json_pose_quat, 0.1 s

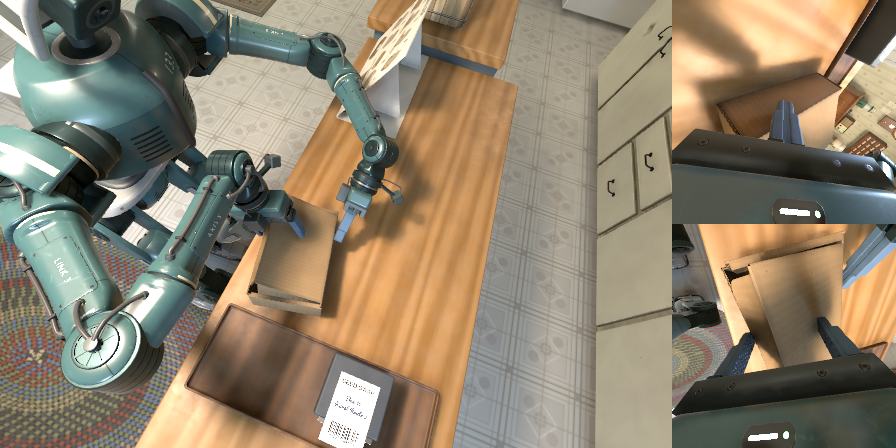R 381 -85 102, 34 4 -94, 93 13 34, 88. L 505 -33 66, -14 -72 -68, 10 -70 71, 0. Base. Camera 543 -373 762, -7 46 -88, 95 31 9
{"right": {"position": [0.381, -0.085, 0.102], "rotation": [0.114, 0.647, 0.743, 0.129], "gripper": 0.088}, "left": {"position": [0.505, -0.033, 0.066], "rotation": [0.389, 0.917, 0.018, -0.085], "gripper": 0.000}, "base": [0.000, 0.000, 0.000]}

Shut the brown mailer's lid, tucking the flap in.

{"right": {"position": [0.374, -0.086, 0.070], "rotation": [0.093, 0.649, 0.749, 0.101], "gripper": 0.086}, "left": {"position": [0.505, -0.034, 0.065], "rotation": [0.389, 0.917, 0.017, -0.087]}}
